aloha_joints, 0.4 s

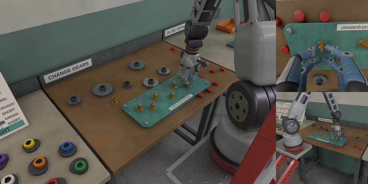R joints 31 29 127 1 24 -123, 636 -223 42, 1 0 -100, -2 100 0, 13, tips 18 -14 147, 18 15 147, -18 6 144, -18 -8 144. Torso joints 450. Base. Camera 169 477 608, 60 -50 -62, -64 -76 0
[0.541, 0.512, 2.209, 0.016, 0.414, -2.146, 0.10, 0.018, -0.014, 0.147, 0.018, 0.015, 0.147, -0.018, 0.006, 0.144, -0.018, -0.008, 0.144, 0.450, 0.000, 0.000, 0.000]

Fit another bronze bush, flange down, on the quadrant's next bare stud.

[0.541, 0.518, 2.208, 0.016, 0.408, -2.145, 0.00, 0.018, -0.008, 0.145, 0.018, 0.007, 0.145, -0.018, 0.005, 0.144, -0.018, -0.007, 0.143, 0.450, 0.000, 0.000, 0.000]
